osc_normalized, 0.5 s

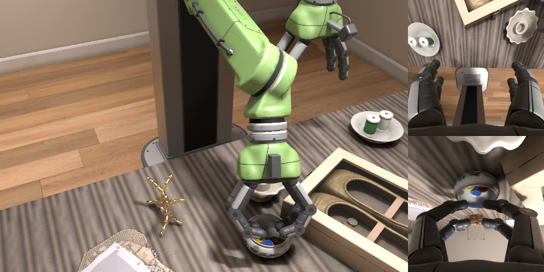R 741 -237 46, 52 -18 -84, 34 94 0, 23, tips 18 -20 131, 18 19 131, -18 18 130, -18 -18 130. L 528 -43 166, 0 0 -100, 0 -100 0, 126, tips 18 74 147, 18 -74 147, -18 -74 147, -18 74 147. Camera 1059 -492 562, -71 32 -63, 41 91 0

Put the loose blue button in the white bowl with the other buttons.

[-0.056, 0.019, 0.312, 0.000, 0.000, 0.000, 0.37, 0.000, -0.049, 0.000, 0.000, 0.048, -0.003, 0.000, 0.054, 0.006, 0.000, -0.053, 0.005, 0.000, 0.000, 0.000, 0.000, 0.000, 0.000, -1.00, 0.000, 0.000, 0.000, 0.000, 0.000, 0.000, 0.000, 0.000, 0.000, 0.000, 0.000, 0.000]
